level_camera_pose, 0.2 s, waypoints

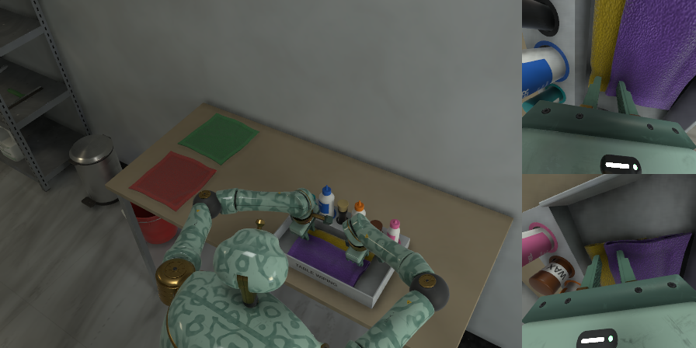R 220 1334 962, 15 97 21, -56 26 -79, 28. L 55 1336 1078, 14 97 21, -57 26 -78, 28. Base. Camera 1379, -6 70 72, 100 8 0
R555834491515597521444526421028 L514834520514597521443526422028 B500500500

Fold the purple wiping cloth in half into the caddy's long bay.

R555833491515596522444526421028 L514833519
